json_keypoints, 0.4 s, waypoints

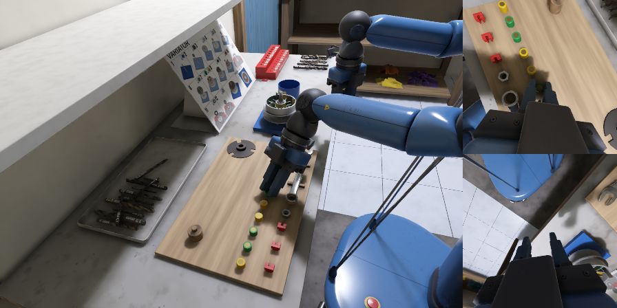R 335 -103 91, 0 0 -100, 49 87 0, 39. L 394 251 29, 22 53 -82, 93 -37 0, 18. Base. Camera 164 693 544, 47 -62 -62, -84 -54 -9
{"right": {"points": [334.5, -102.6, 211.3, 320.1, -128.6, 91.3, 349.2, -76.8, 91.3]}, "left": {"points": [368.1, 187.1, 127.0, 411.7, 243.7, 28.7, 376.1, 258.0, 28.6]}, "base": [0.0, 0.0, 0.000]}

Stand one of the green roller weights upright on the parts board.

{"right": {"points": [334.4, -102.8, 211.3, 320.1, -128.7, 91.3, 349.1, -76.9, 91.4]}, "left": {"points": [368.2, 187.2, 136.8, 409.5, 244.6, 38.4, 378.6, 257.1, 38.4]}, "base": [-0.1, 0.1, 0.000]}
